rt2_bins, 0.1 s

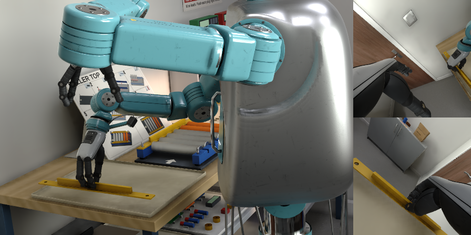R 498 -92 64, 0 0 -100, 33 94 0, 3, tips 15 41 124, 21 58 125, 4 59 125. L 412 89 336, 0 0 -100, -100 0 0, 96, tips 15 12 123, 21 -106 124, 4 -106 125. Base. Camera -1 1318 623, 18 -95 -26, -98 -16 -8

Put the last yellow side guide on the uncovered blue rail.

0 122 118 141 128 128 128 255 128 128 128 128 128 128 128 128 128 128 128 128 128 128 128 0 128 128 128 128 128 128 128 128 128 128 128 128
